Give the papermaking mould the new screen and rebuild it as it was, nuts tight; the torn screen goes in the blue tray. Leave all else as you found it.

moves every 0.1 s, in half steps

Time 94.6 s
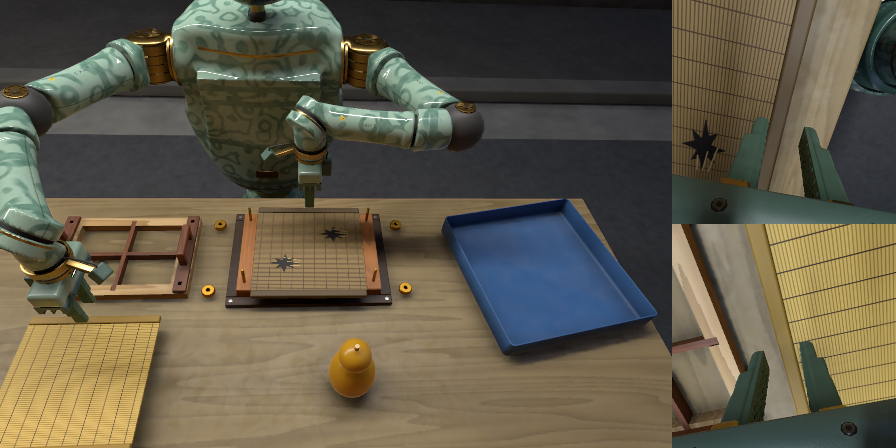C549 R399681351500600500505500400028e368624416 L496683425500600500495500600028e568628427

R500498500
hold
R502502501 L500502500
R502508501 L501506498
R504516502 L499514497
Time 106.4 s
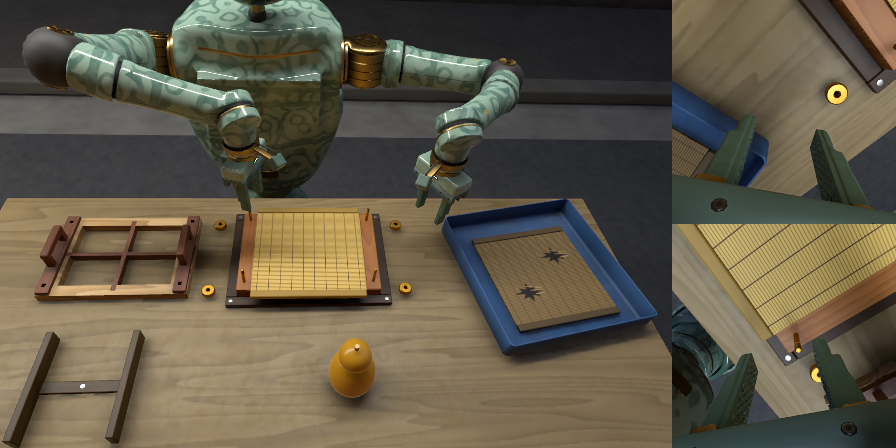C549 R462677418505600499468500405049e392597417 L559677413497600497440501580049e601631473

R418498483499524497500 L390498493498480504500
R419498485498526499500 L390498493498480504500
R419498485498526499500 L390498493498480504500
R420498484498526499500 L390498493498480504500
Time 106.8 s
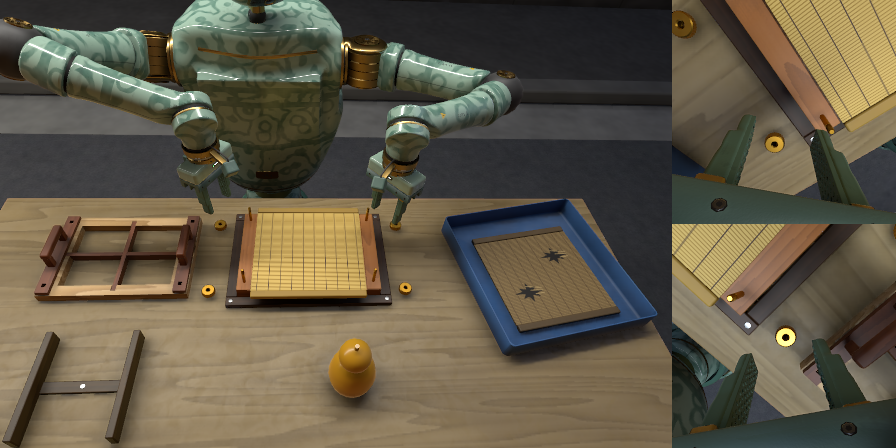C549 R445677414506600497451500413049e373597423 L535676411496600494428501569049e595629457

R418500483498524499500 L390498493499480502500
R418498483499524497500 L392498493499480502500
R417498485499526497500 L390498493498480504500
R419498485498526499500 L393498492497480503500
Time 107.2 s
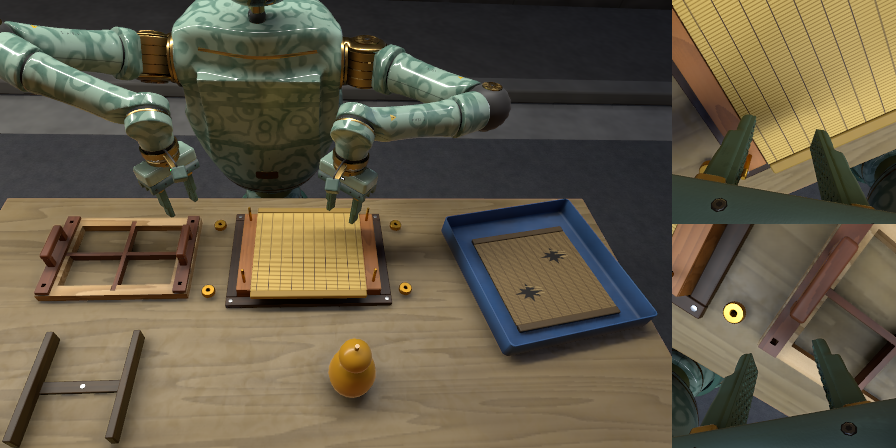C549 R427676411508600495435501424049e355601433 L511676409495600493418500558049e581625438

R419498485497526501500 L393498492497478503500
R420498484498526499500 L393498492497478503500e410486436
R418498483498524499500e440542555 L390498493498480504500
R416498484498524499500e447552554 L390498493498480504500
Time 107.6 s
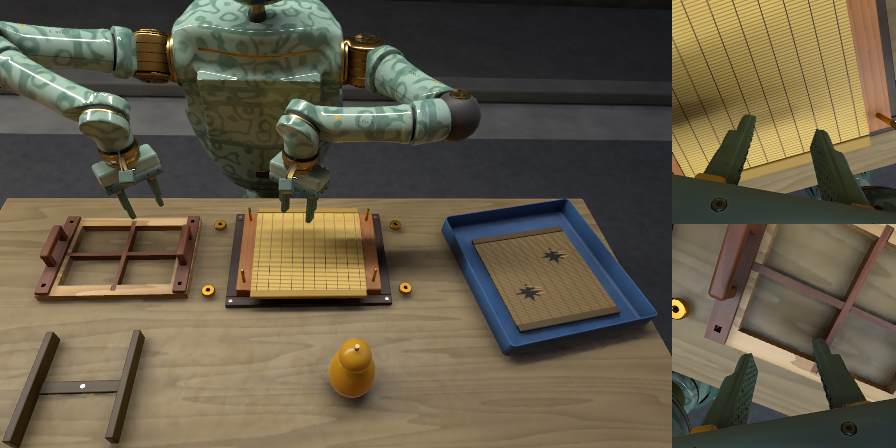C549 R411676407508599492423501436049e342608446 L490676407496599490411501546049e561621423

R417500485497526501500e452558551 L393498492497480501500
R420498484497526501500e462550549 L393498492497480501500
R420500484498526499500e470536550 L394498490497480503500
R426500486498526499500e476530546 L400498490497480503500
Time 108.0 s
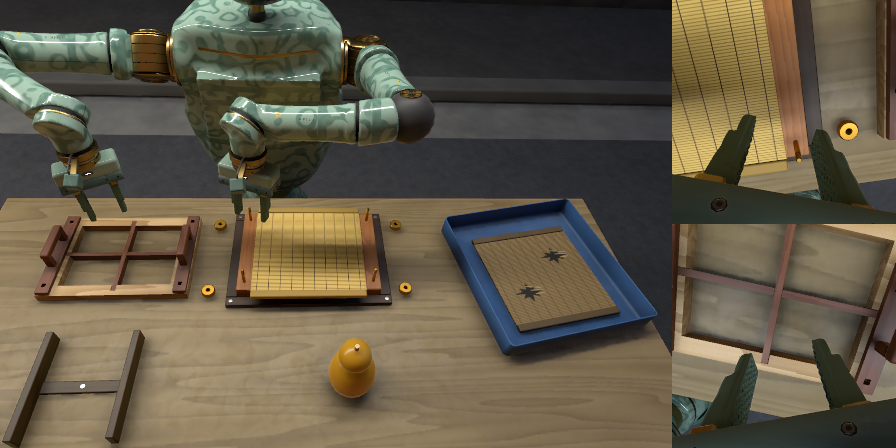C549 R391676403507599489411501455049e333619457 L464676405497599488404501530049e537616416

R432500486497526501500e479534539 L412502493497480503500
R440502488497526501500e485532531 L422504493497480503500
R447504491497526501500 L433506493497478501500
R452506490497526501500 L440506492497478501500
